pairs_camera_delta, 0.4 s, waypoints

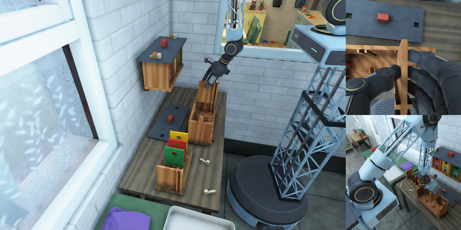R 221 -200 1267, -39 59 70, 28 -66 70, 3, tips 0 -15 175, 30 12 178, 0 12 178, -30 12 178. Base. Camera 923, 0 -79 -61

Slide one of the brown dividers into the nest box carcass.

position x=-2 y=+70 z=+56 rotation rx=+0.3 ry=-0.6 rz=+0.8 grip=-3 thumb thumb_x=+0 thumb_y=+27 thumb_z=-14 index index_x=+0 index_y=-14 index_z=-6 middle middle_x=+0 middle_y=-14 middle_z=-6 ring ring_x=+0 ring_y=-13 ring_z=-6 | base forward=+0 left=+0 turn_left=+0.0
